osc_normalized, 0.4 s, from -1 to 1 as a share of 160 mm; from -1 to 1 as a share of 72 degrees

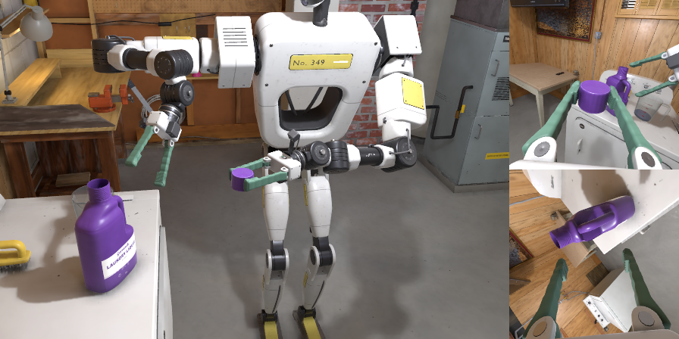R 476 -567 266, 67 -37 -65, -45 49 -75, 114. L 552 -324 272, 45 -89 1, -89 -45 0, 53. Camera 1567 -473 837, -87 16 -46, 17 99 2

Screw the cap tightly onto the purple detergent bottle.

[0.021, 0.055, 0.033, -0.060, 0.080, 0.080, -0.79, 0.026, -0.136, -0.109, 0.000, 0.000, -0.025, 0.30]
